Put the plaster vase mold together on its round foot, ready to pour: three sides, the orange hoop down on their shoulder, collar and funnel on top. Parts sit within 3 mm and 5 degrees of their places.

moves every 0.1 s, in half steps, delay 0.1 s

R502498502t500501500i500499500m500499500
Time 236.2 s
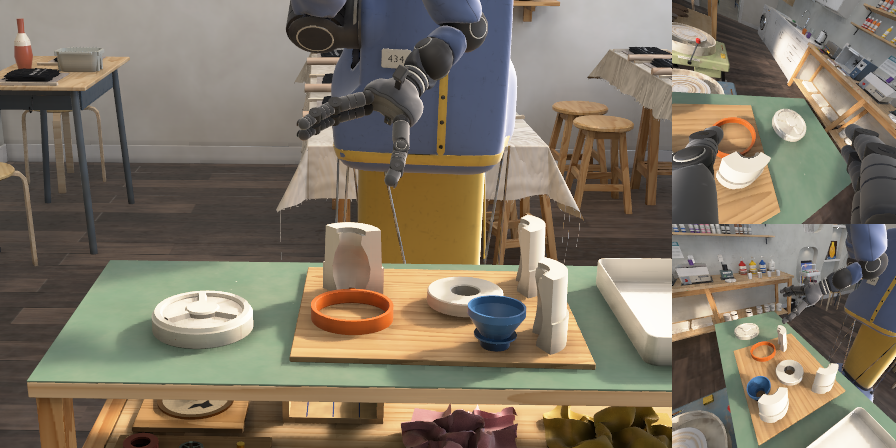C518 R504597651442550435418463544152t500408677i515590678m485590678e506459703

R512498502t500509500i500491500m500491500e519498505
R525502503t500512500i500488500m500488500e553490521
R545504504492504489500t500511500i500489500m500489500e571486532
R559508506480510473500t500509499i500490499m500490499e538500511
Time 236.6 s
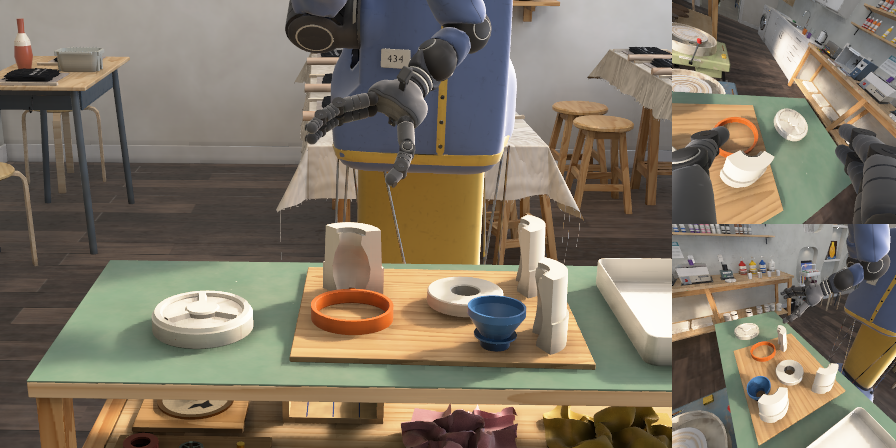C518 R507598651442550435418463545139t500418677i515580679m485580679e512458706

R561508505469518454500t500507499i500489499m500489499e515498508
R555512504463524439500t500506500i500489500m500489500e497496505
R547508505460528431500t500506500i500488500m500488500e492486511
R543506506462530429500t500507500i500488500m500488500e481486509
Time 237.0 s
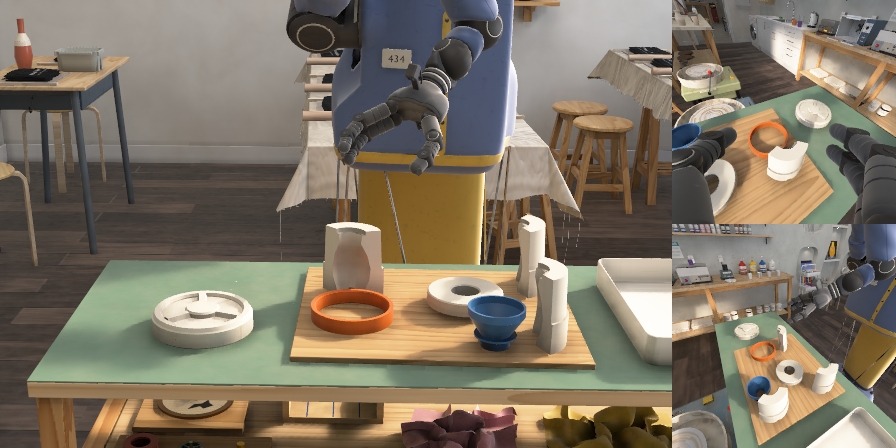C518 R520600652451554431420506560118t500427677i515567678m485567678e518457709

R541504504466532428500t500508500i500488500m500488500e468490503
R541504504469532426500t500508500i500488500m500488500e452496493
R539506503473534425500t500509500i500488500m500488500e443498486
R537506503475536425500t500509500i500488500m500488500e441502484
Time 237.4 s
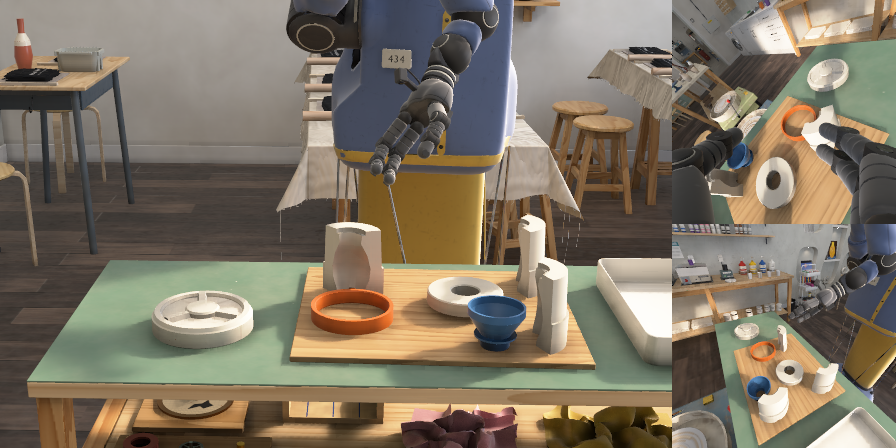C518 R528602653465559427453556568095t500436677i515553678m485553678e514455710

R537506503479538424500t500509500i500488500m500488500e437506483
R537504505481538426500t500509500i500495500m500495500e435506481
R539504505485540425500t500510500i500495500m500495500e435510481
R541506504489540423500t500511500e430514480
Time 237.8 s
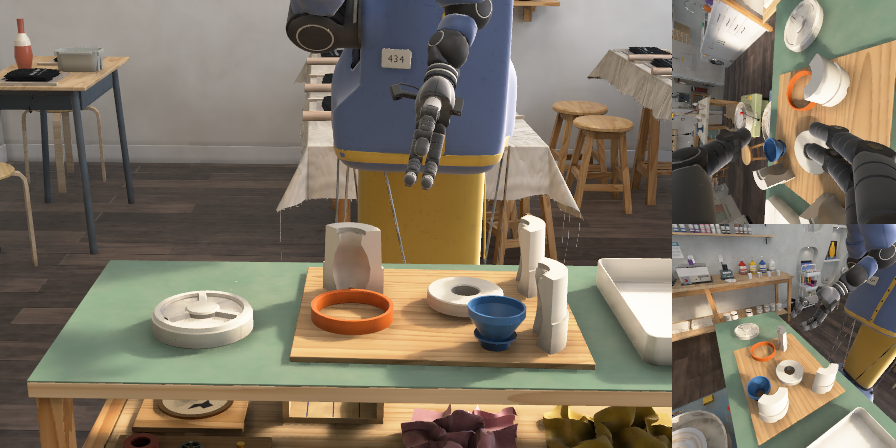C518 R536603653478564426510576564073t500447677i515542678m485542678e503455707

R541506502493542424500t500502500i500499500m500499500e430516480
R541506502496544426500t500506499i500494499m500494499e432520477
R547506503499546425500t500504500i500499500m500499500e434526475
R551506505504546427500t500505500e438530474
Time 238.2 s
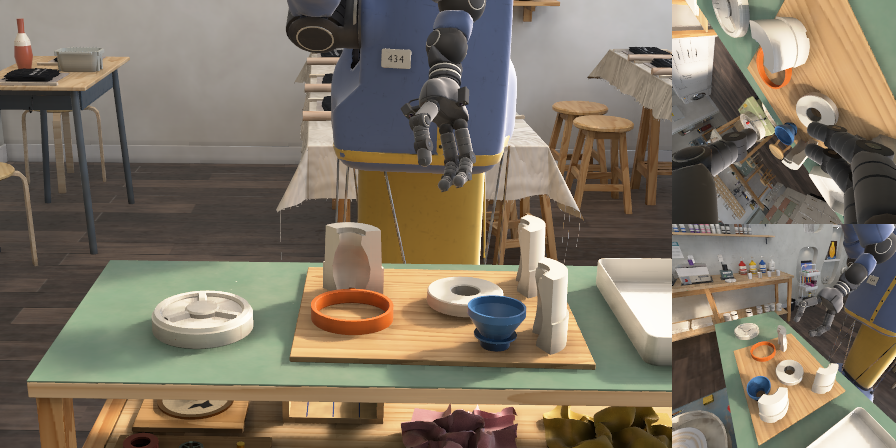C518 R545605654492569428567557548061t500454676i515538678m485538678e491458703

R561510503505544435500t500503500i500499500m500499500e448546459
R577514505506538445500t500502500i500501500m500501500
R598522504505526463500i500501500m500501500
R618526506503512481500
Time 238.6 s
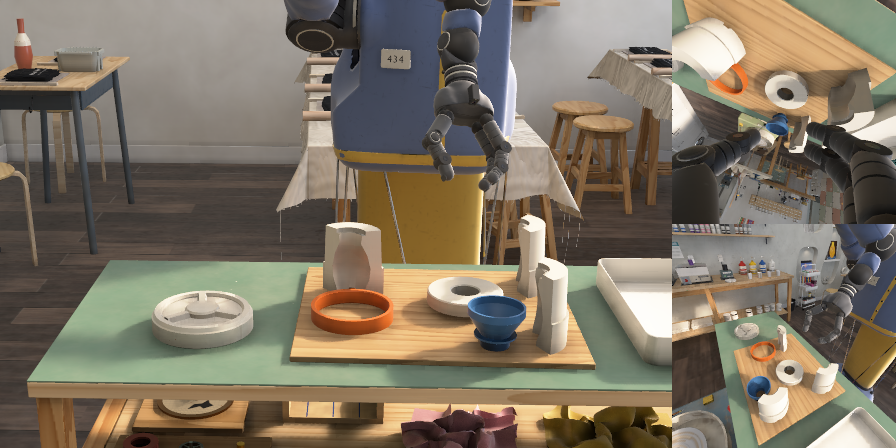C518 R559608654503573432595518524057t500458676i515538678m485538678e484465697

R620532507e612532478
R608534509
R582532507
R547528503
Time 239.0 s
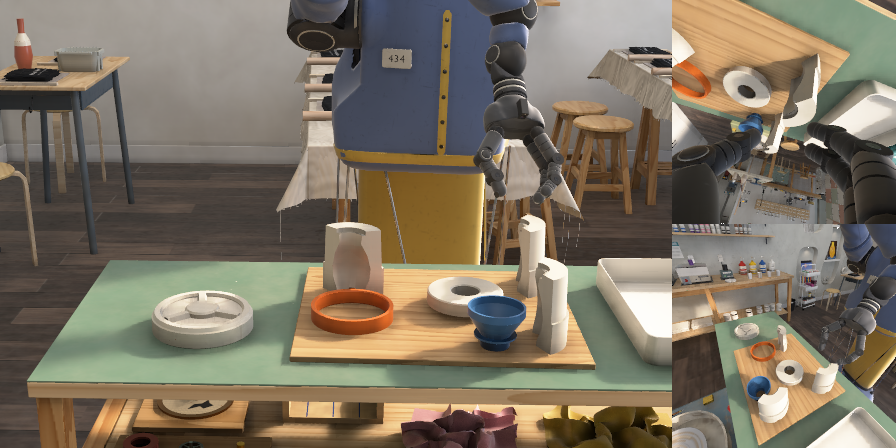C518 R582615656504574433597514521058t500459676i515539678m485539678e506472692

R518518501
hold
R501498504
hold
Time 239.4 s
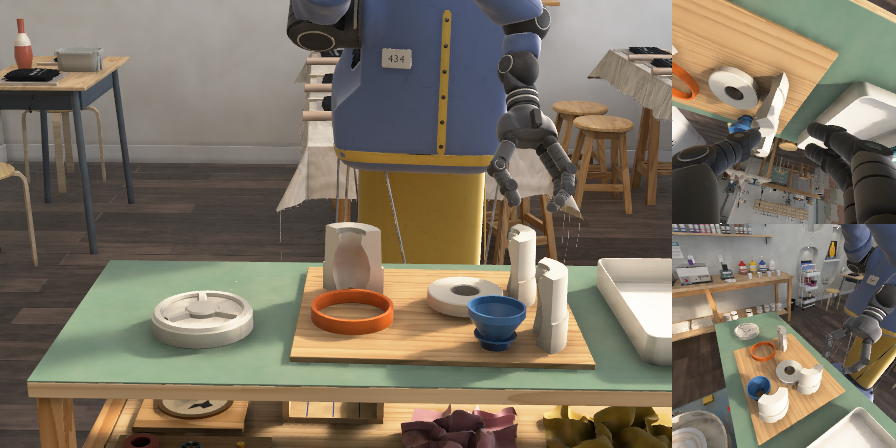C518 R586619656504574433597514522058t500459676i515539678m485539678e513476691

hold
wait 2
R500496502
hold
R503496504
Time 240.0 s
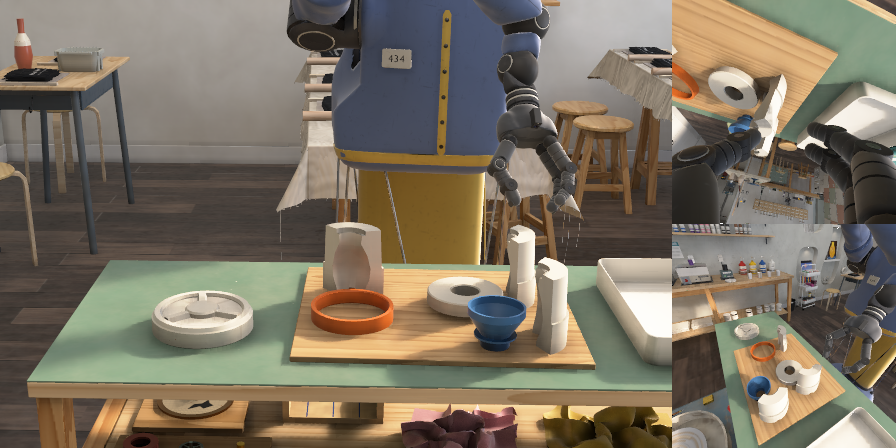C518 R586619656505574433597514522058t500459676i515539678m485539678e513476691

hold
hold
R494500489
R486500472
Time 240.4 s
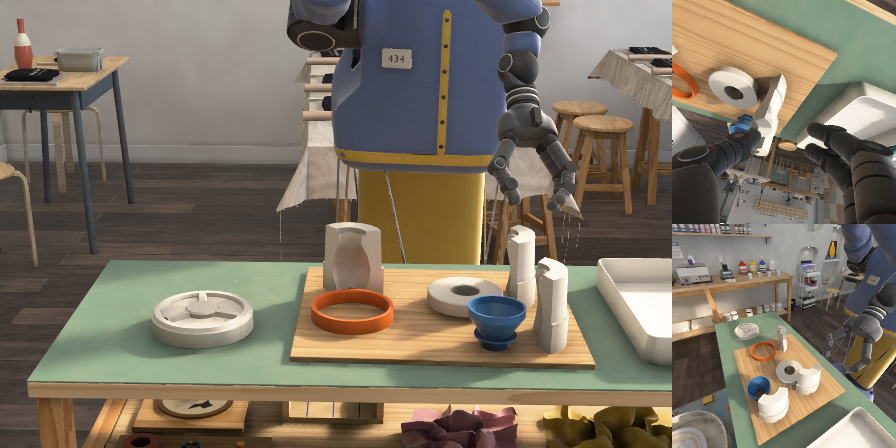C518 R586618656505574433597514522058t500459676i515539678m485539678e513476691

R475500449498502500500e462510487
R466500434498504500500e454510486
R469500442
R479500463
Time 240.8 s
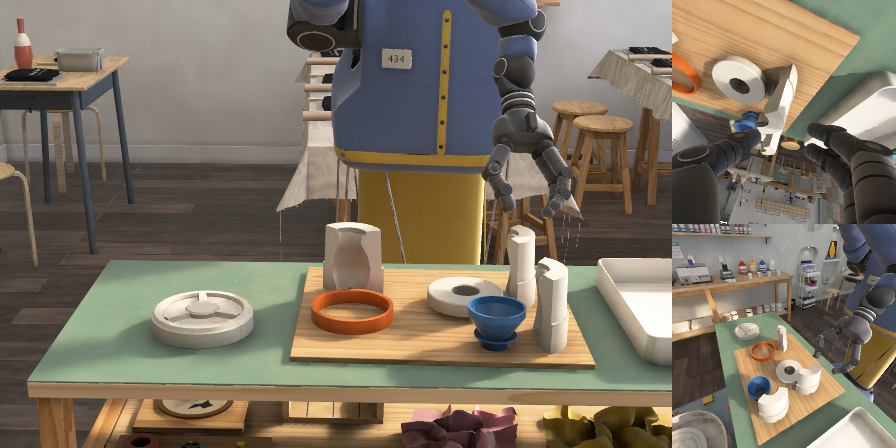C518 R582619646503573432597514520058t500459676i515539678m485539678e507477689

R492498483498500500500
hold
hold
hold
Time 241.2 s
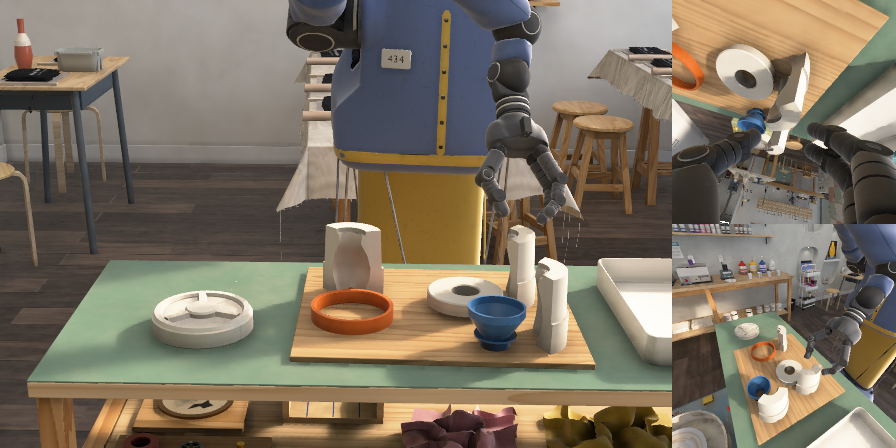C518 R579619641503573432597514520058t500459676i515539678m485539678e502478687

hold
hold
R500512500500502500500t500505500i500495500m500495500
R500526500
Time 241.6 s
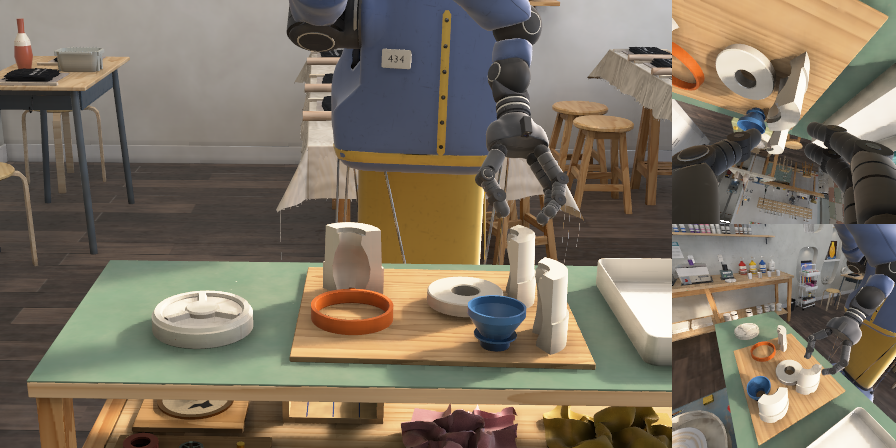C518 R579619641503573432597514520057t500459676i515539678m485539678e502478687

R502536502500502498500t500505500
R500540502498502498500t500505500i500495500m500495500e518530483
R500540502t500505500i500495500m500495500e520530483
R502534502t500505500i500495500m500495500
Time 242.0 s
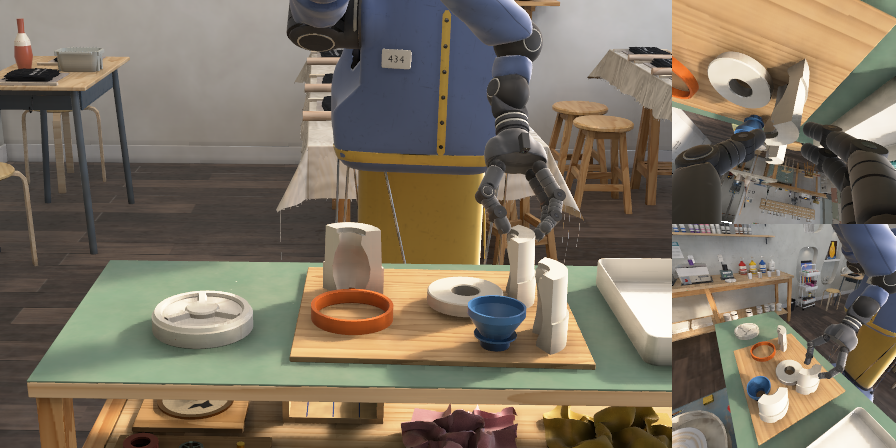C518 R578627640503573431597514518045t500465677i515533678m485533678e505483684

R502526502t500505500i500495500m500495500e497534480
R500516502t500505500i500495500m500495500e487534480
Rt500505500i500495500m500495500
R500500502t500505500i500501500m500495500
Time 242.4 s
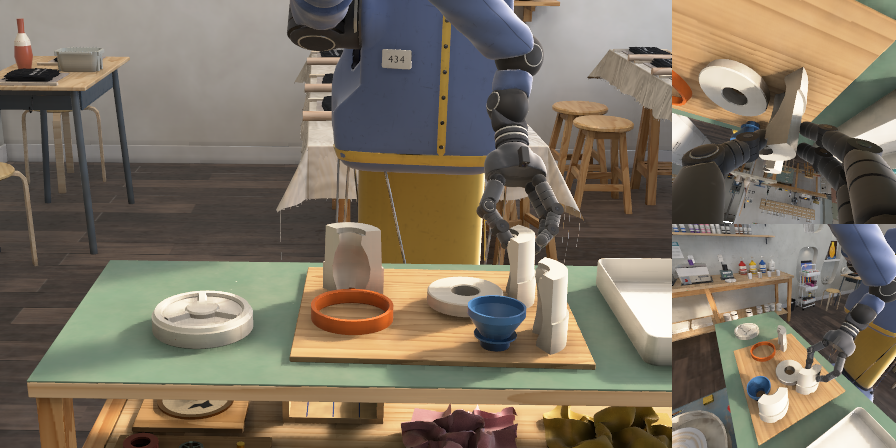C518 R578632640503573431597513518034t500471677i515529678m485527678e506489681

Rt500499500m500495500
Rm500495500
Rt500505498i500495499m500498499
Rt500516495i500488497m500492497
Rt500519494i500486496m500490496
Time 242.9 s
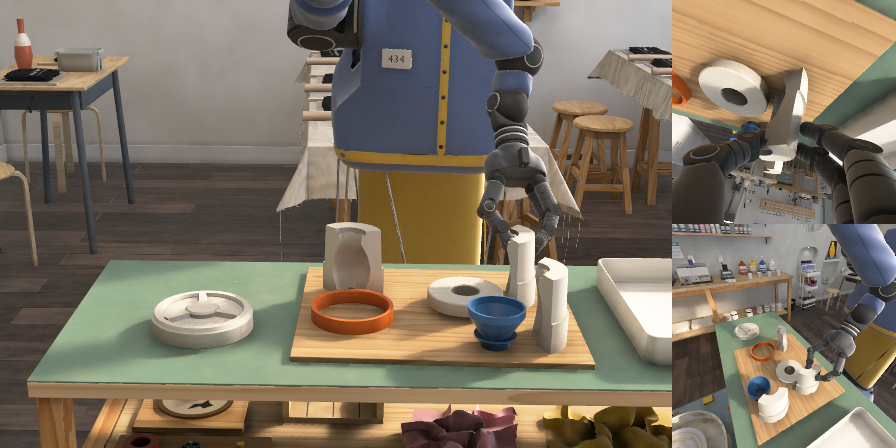C518 R578632640503572431597514518031t500472676i515528678m485524678e506490680

Rm500489496
Rt500518494i500486496m500488496
Rt500520493i500484495m500486495
R502496502t500523491i500482494m500483494
R502482502
R500464502t500522491
R496432501500502500500
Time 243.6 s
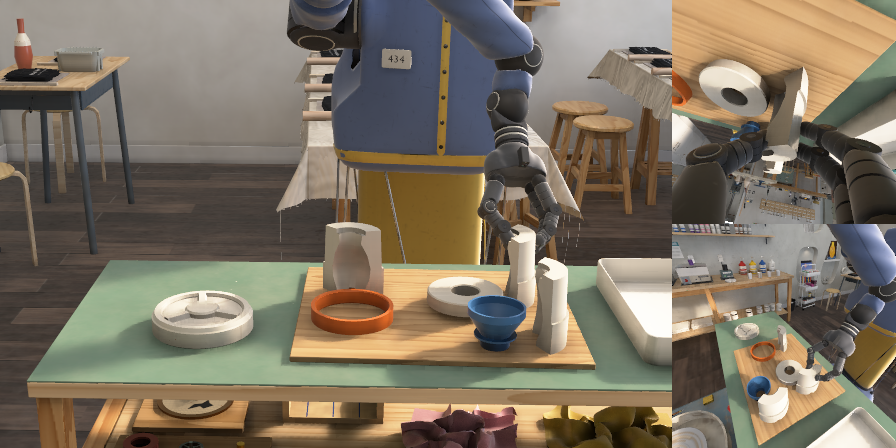C518 R578632640503573431597514518028t500475676i515528678m485523678e506489681

R486404500e450440531
R461390493500504500500e423430539
R434398487500504500500e401438540
R406422479500504500500e382456535
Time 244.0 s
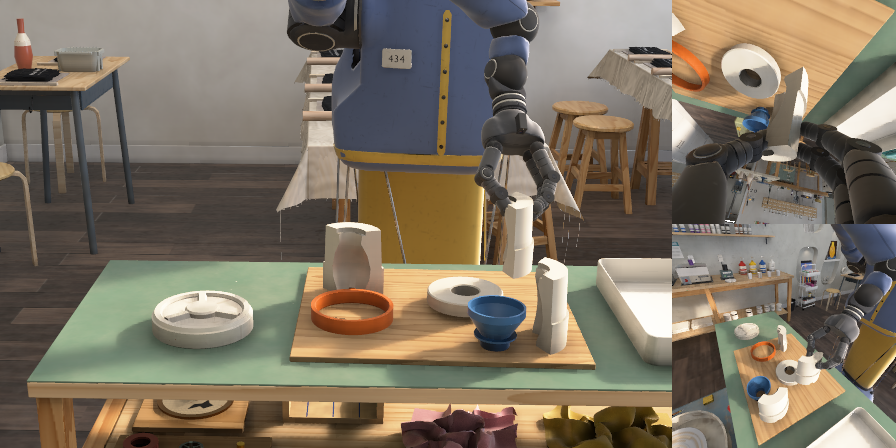C518 R575615639502573431598513516028t500475676i515528678m485523678e496478687

R389448475500504500500e375476528
R379472473500506500500e372494522
R377486473500506502500e376506520
R379498473500506502500e379516519
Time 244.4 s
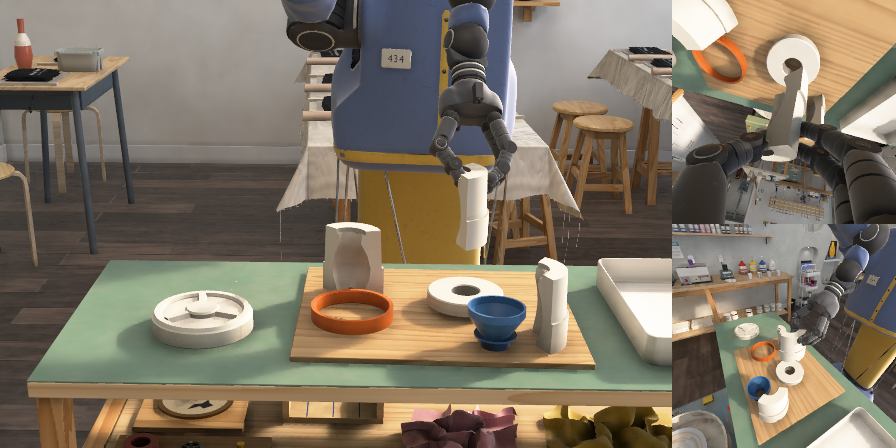C518 R552603634500573431598513513028t500475676i515528678m485523678e470471693

R379502473500508500500e380522521
R377506475500508500500e382526525
R375506475498508502500e381528531
R379504475498506502500e384532537
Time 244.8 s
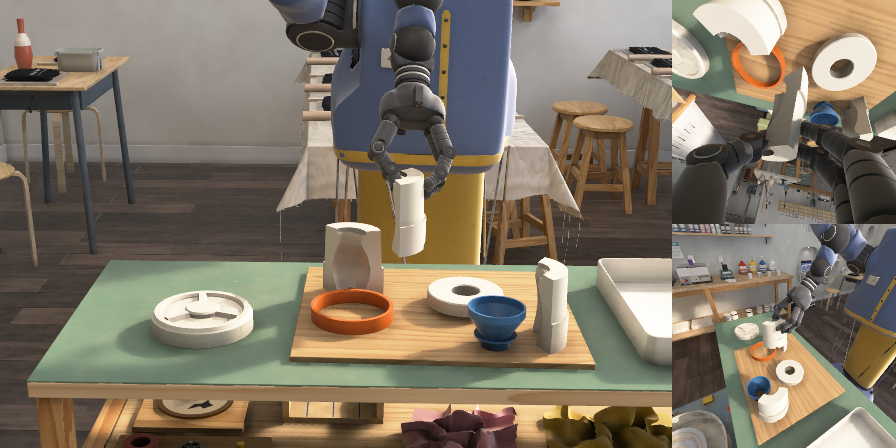C518 R526604627496573432599513509028t500475676i515528678m485523678e445474698

R377504473500508502500e383534541
R377504473500508500500e389536544
R379506473500506500500e390538550
R379506473498506500500e392542554
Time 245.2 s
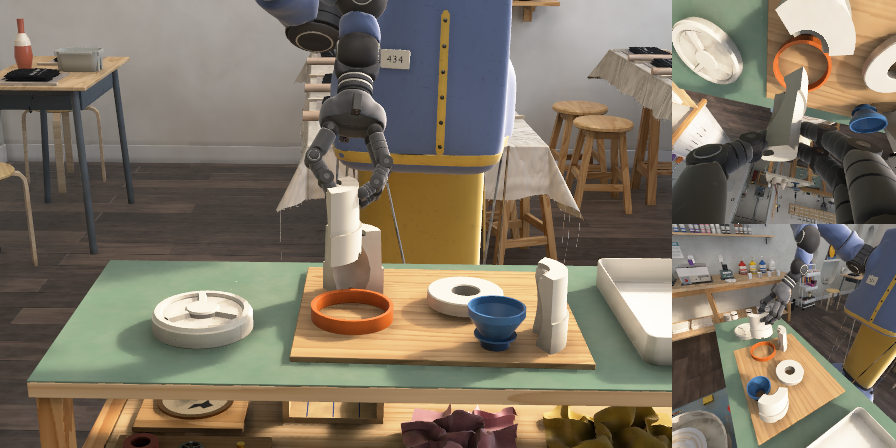C518 R499606621492573432599514504028t500475676i515528678m485523678e421481706

R377508473498506500500e399546555
R381516474500506500500e406552552
R383526476
R400540478498504502500e404598538
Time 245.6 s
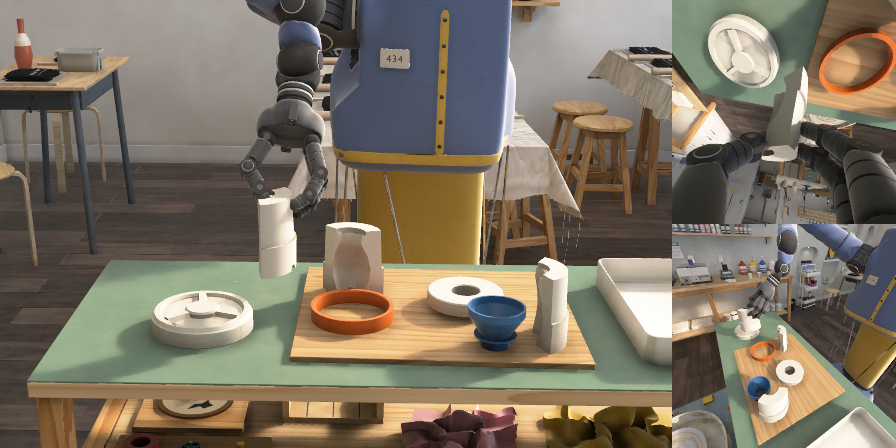C518 R473609614490573433599513500028t500475676i515528678m485523678e400489717

R421552483e407628525
R454548490498502500500e431616514
R479532497e458584506
R500512502e478548503
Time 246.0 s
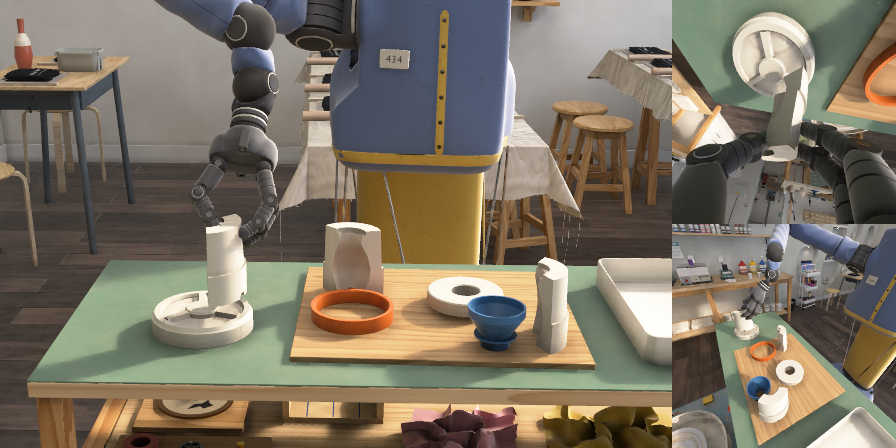C518 R456618610488574433599514498028t500475676i515528678m485523678e383510723

Re490524501
hold
hold
hold
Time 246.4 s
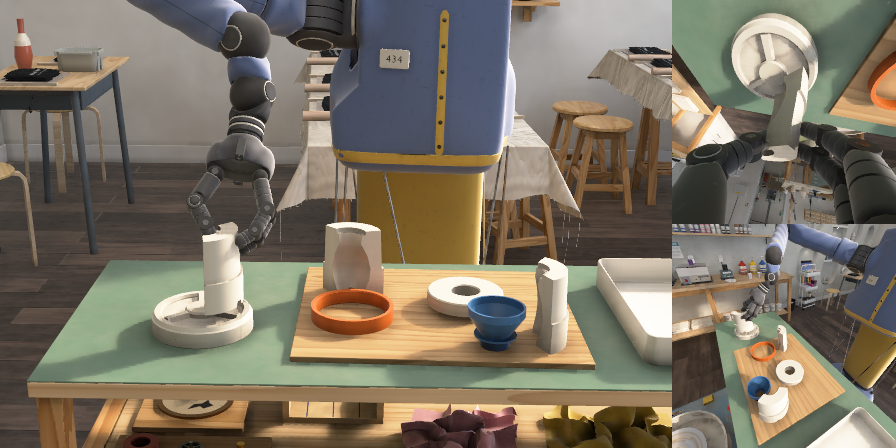C518 R454622610488573433599514498028t500475676i515528678m485523678e381515723

hold
hold
R505494503
hold
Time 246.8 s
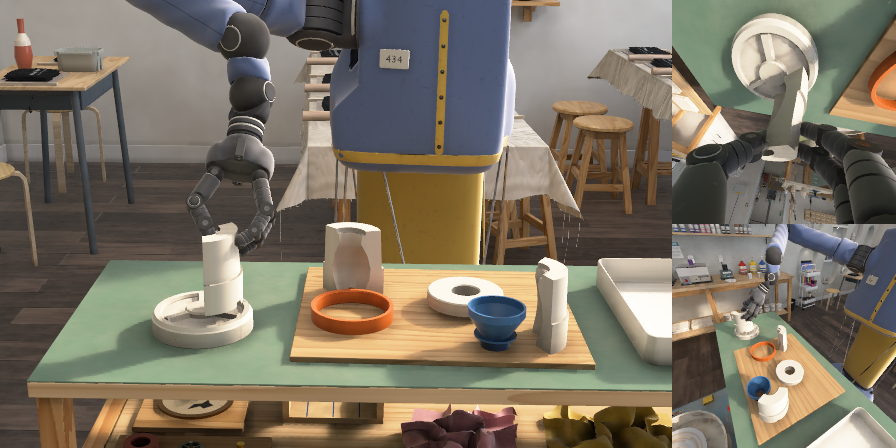C518 R454622610488573433599514497028t500475676i515528678m485523678e381515723

hold
hold
R501500504498502500500
R499506508
R497510510498504498500
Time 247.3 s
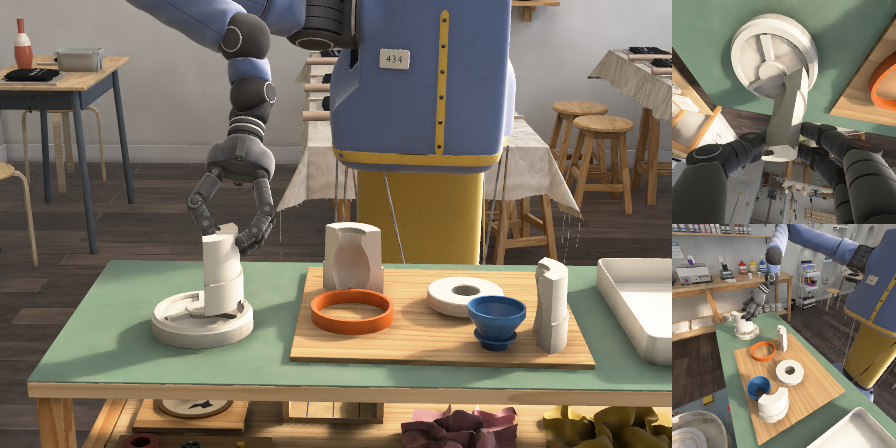C518 R454622610488573432599514497028t500475676i515528678m485523678e381516723

R497508508496504499500
R499510506
R503510504
R502510502
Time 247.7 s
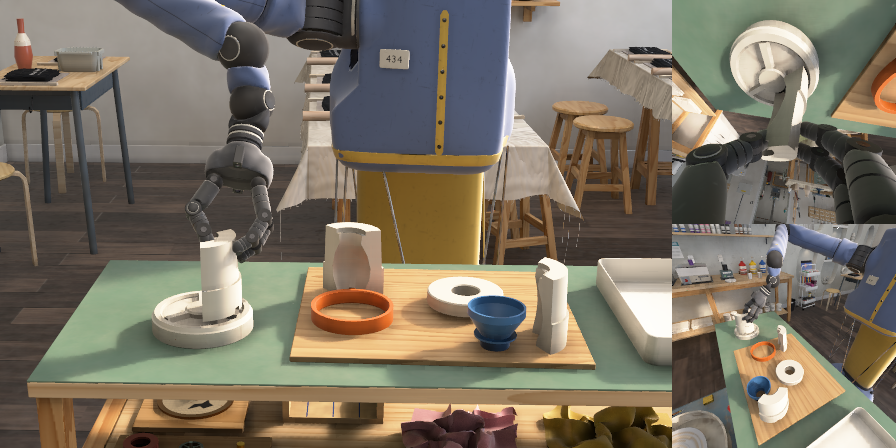C518 R453625611487572432599513495028t500475676i515528678m485523678e380518723

R502508502
R503504504
R503500504
R502498502
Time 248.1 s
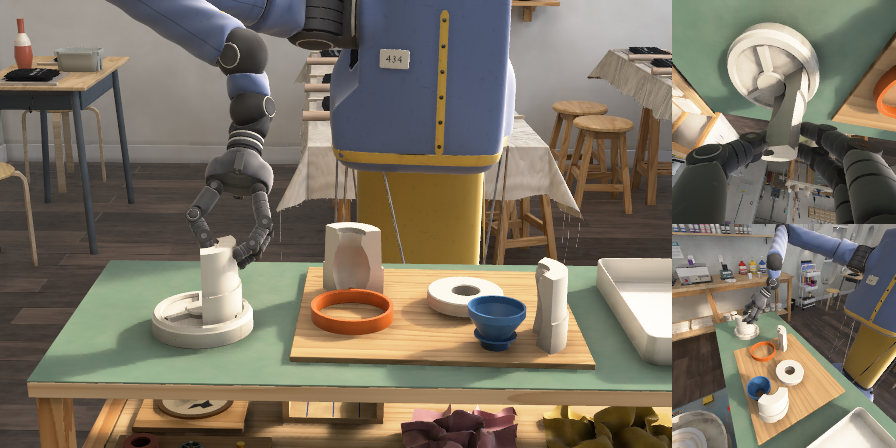C518 R453628611487572432599513495028t500475676i515528678m485523678e380520722

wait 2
Rt500511496i500490497m500491497
Rt500501500i500499500m500499500
R502494502t500499500i500501500m500501500
R502492502t500498500i500503500m500503500
R502482502t500497500i500504500m500504500
R506466501t500492500i500508500m500510500
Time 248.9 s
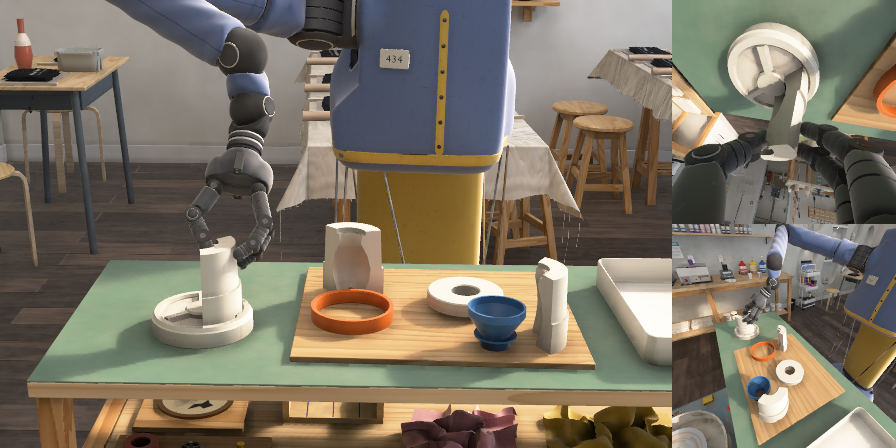C518 R453628611487572431599513495033t500472677i515530678m485525678e379520723

R526444498t500487500i500510500m500513500e516466496
R550428495502500500500i500507500e539448476
R587438488504502501500e569444442
R617460483506506501500t500498500e599450411
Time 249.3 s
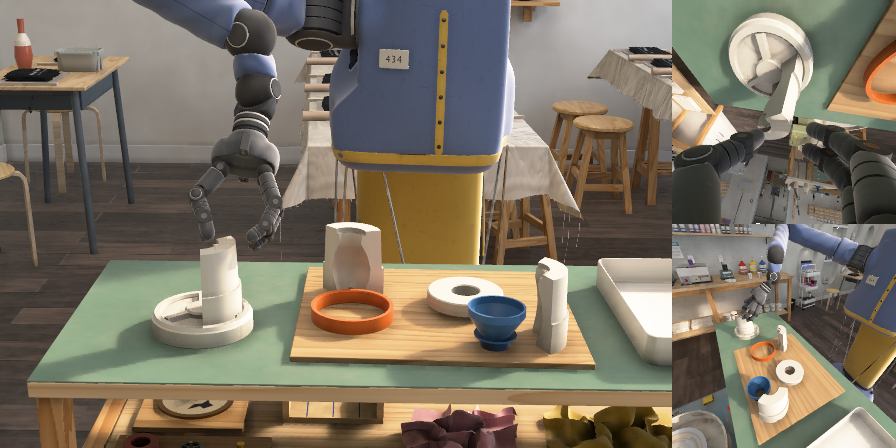C518 R458618611488572431599512495054t500461677i515539678m485537678e383513721

R633482481506506501500e617460399
R635488483506506501500e626464403
R633494485506508501500e630474407
R633496485506508501500e633482414
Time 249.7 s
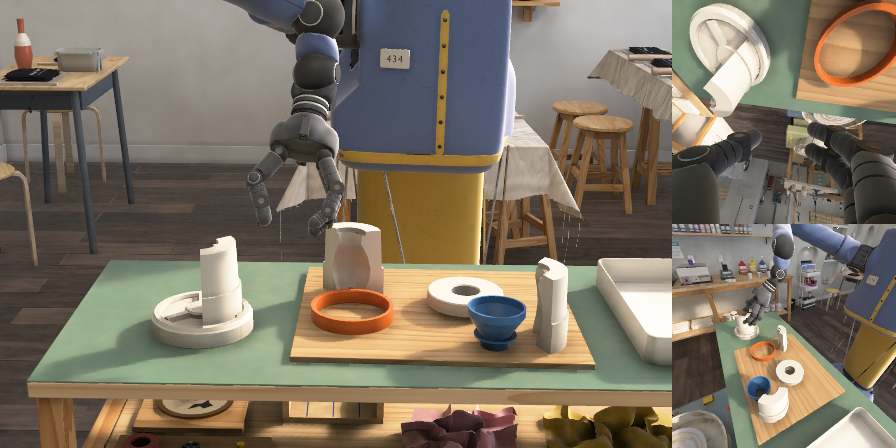C518 R483613607485575435599513492058t500459676i515540678m485539678e407502702

R635498485508508501500e634490422
R635498483508508499500e634496430
R635498483508508499500e633500439
R635500483508508499500e634506445
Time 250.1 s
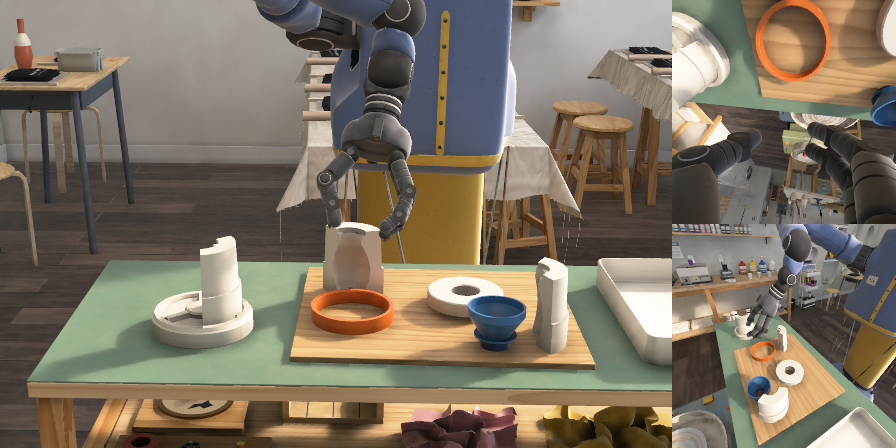C518 R511613604481578440598514487058t500459676i515540678m485539678e436499686

R635500483508508501500e632514451
R633498483506506499500e630516459
R635498483506506499500e631516467
R633500483506506499500e631522471
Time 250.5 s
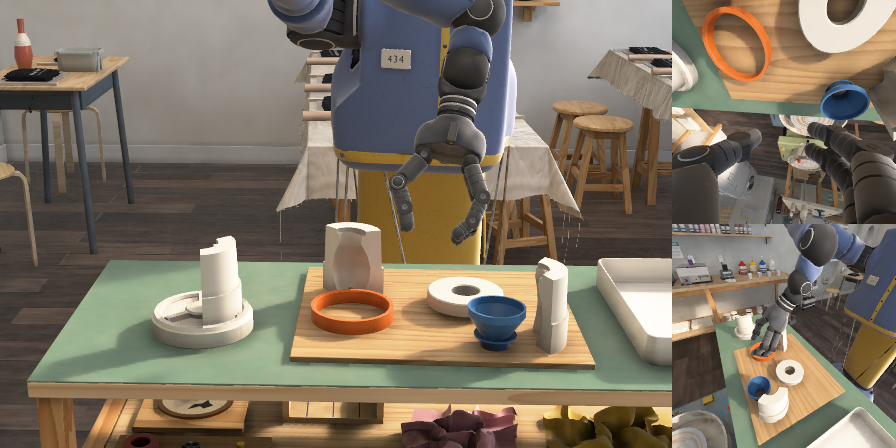C518 R539613600478581446597514482058t500459676i515540678m485539678e465500677

R635502485506506499500e632528477
R633506485504506497500e633526485
R623512485504504497500e636502503
R607514487502502500500e636482519
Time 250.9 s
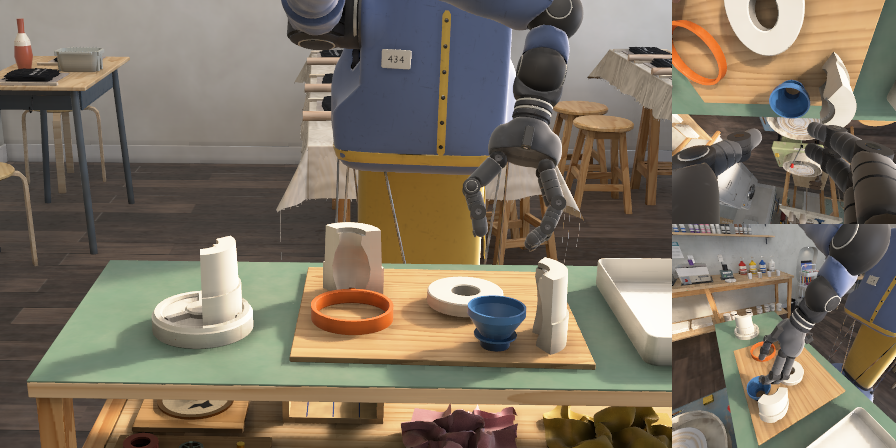C518 R567614597476584451596514478058t500459676i515540678m485539678e493504673

R576514491500502500500e602488518
R542516498e551508505
R514510498
hold
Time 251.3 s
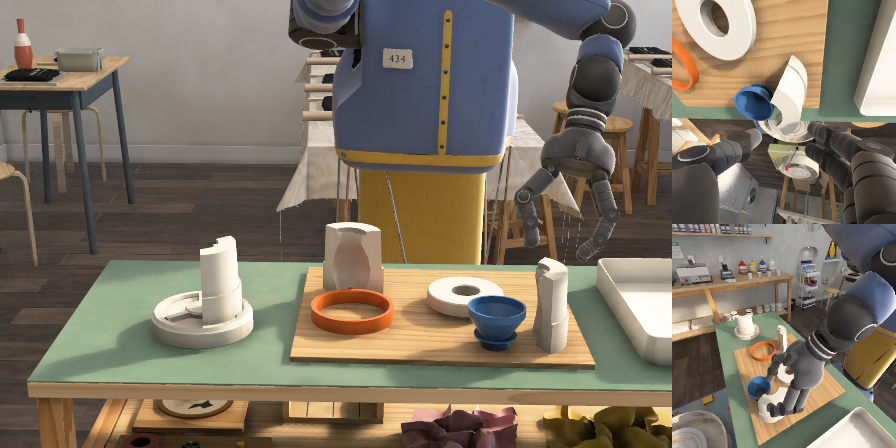C518 R584618595475585453596515476058t500459676i515540678m485539678e515501676

hold
hold
hold
hold
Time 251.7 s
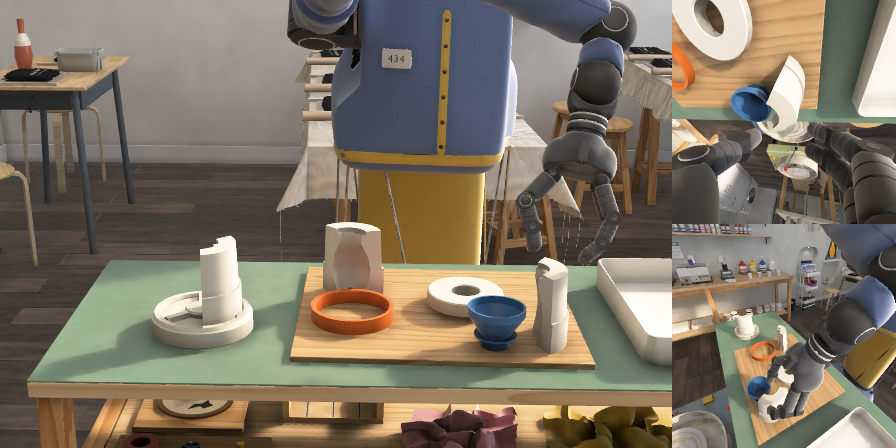C518 R584619595476585453596514476058t500459676i515540678m485539678e515502676

R498498502
R496498503
hold
hold
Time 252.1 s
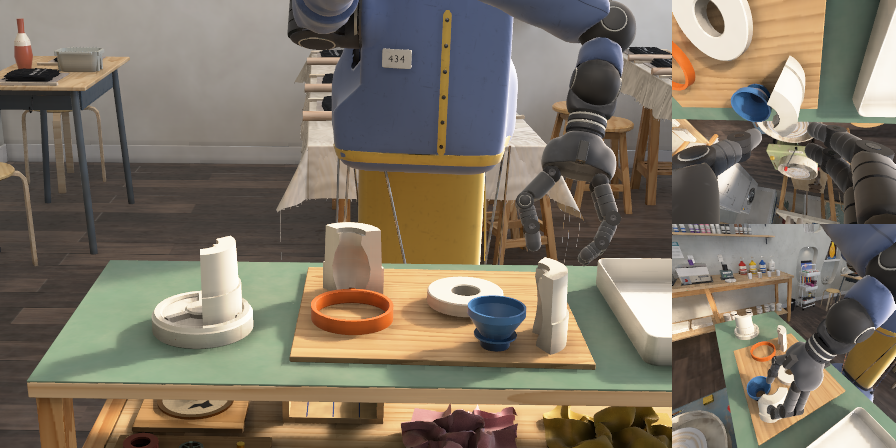C518 R583619595476585453596514477058t500459676i515540678m485539678e515502676

hold
R500510502t500505500i500495500m500495500
R498524500500502498500
R496536501t500505500i500495500m500495500
R496540501500502498500t500505500i500495500m500495500
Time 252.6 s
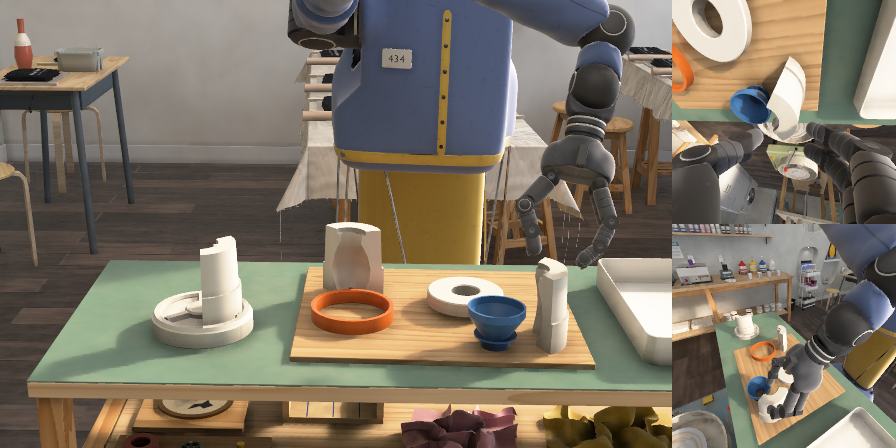C518 R583621595476585453596514476052t500462677i515537678m485536678e514504675

R498538502t500505500i500495500m500495500
R500532502t500505500i500495500m500495500
R500524502498500500500t500505500i500495500m500495500e509518495
R500514502t500505500i500495500m500495500
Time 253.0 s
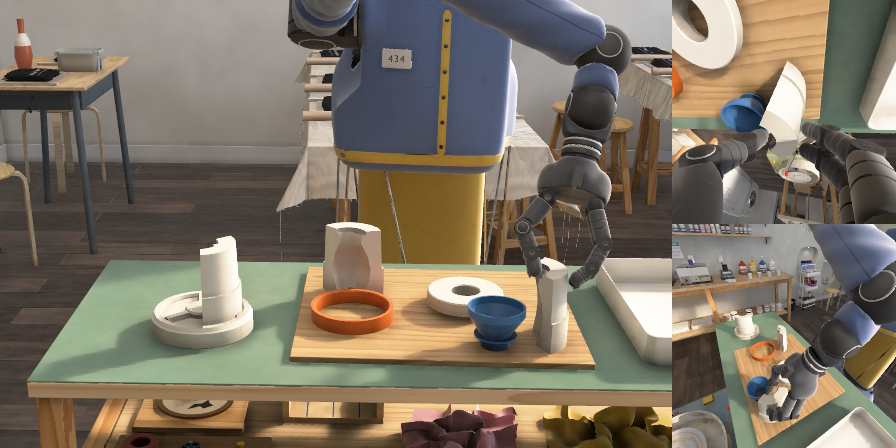C518 R583630594476585453596513475040t500468677i515531678m485531678e514509673

R502504502t500505500i500495500m500495500
R500500502t500505500i500501500m500495500
Rt500499500i500501500m500495500
Rt500499500m500499500
